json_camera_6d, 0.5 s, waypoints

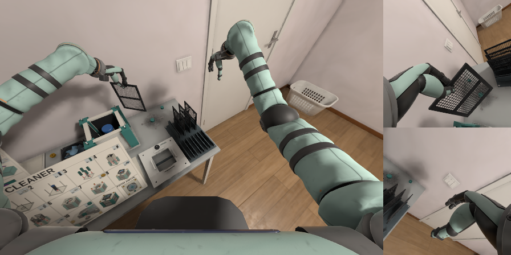R 106 -249 608, 1 61 79, -40 -73 56, 64, tips 13 1 104, 18 77 106, 4 78 105. L -303 -188 591, 4 53 85, -34 80 -49, 0, tips 14 -35 104, 17 -44 105, 4 -43 105. Base. Head 0 52. Camera 707, 0 -61 -79
{"right": {"position": [0.106, -0.249, 0.608], "rotation": [-0.916, 0.323, -0.237, -0.400, -0.727, 0.558], "gripper": 0.064, "thumb": [0.013, 0.001, 0.104], "index": [0.018, 0.077, 0.106], "middle": [0.004, 0.078, 0.105]}, "left": {"position": [-0.303, -0.188, 0.591], "rotation": [0.939, 0.272, -0.212, -0.342, 0.804, -0.486], "gripper": 0.000, "thumb": [0.014, -0.035, 0.104], "index": [0.017, -0.044, 0.105], "middle": [0.004, -0.043, 0.105]}, "base": [0.000, 0.000, 0.000], "head": [-0.001, 0.899]}

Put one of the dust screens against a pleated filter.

{"right": {"position": [0.106, -0.249, 0.608], "rotation": [-0.916, 0.323, -0.237, -0.400, -0.727, 0.558], "gripper": 0.064, "thumb": [0.013, 0.001, 0.105], "index": [0.018, 0.078, 0.106], "middle": [0.004, 0.078, 0.105]}, "left": {"position": [-0.459, -0.193, 0.591], "rotation": [0.972, -0.184, 0.145, 0.233, 0.828, -0.511], "gripper": 0.000, "thumb": [0.016, -0.052, 0.097], "index": [0.016, -0.033, 0.101], "middle": [0.004, -0.038, 0.102]}, "base": [0.000, 0.000, 0.001], "head": [-0.001, 0.897]}
